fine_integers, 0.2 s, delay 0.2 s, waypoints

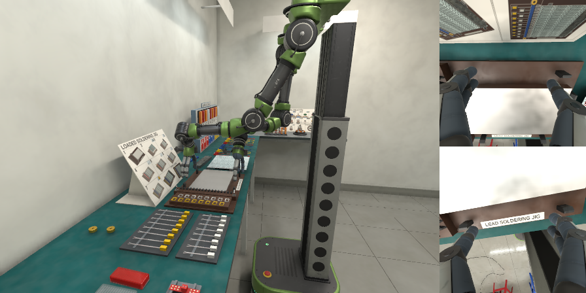R 329 159 66, 0 0 -100, -10 -100 0, 119, tips 0 -69 145, 12 67 147, -12 67 147. L 587 157 65, 0 0 -100, -10 -99 0, 118, tips 0 68 146, 12 -67 147, -12 -67 147. Base. Camera 206 1264 481, 19 -95 -24, -98 -19 0
32942,15949,6618,-31364,1506,-13,11908,0,-6883,14500,1152,6736,14652,-1151,6735,14652,58720,15700,6506,31371,-1576,38,11811,0,6828,14572,1151,-6682,14681,-1151,-6703,14684,0,0,0

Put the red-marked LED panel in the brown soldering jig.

31556,7518,7618,-31376,1510,17,11837,0,-6831,14539,1152,6743,14645,-1152,6743,14645,58510,6482,7506,31375,-1579,-75,11836,0,6808,14563,1151,-6718,14671,-1152,-6739,14674,-12,18,2
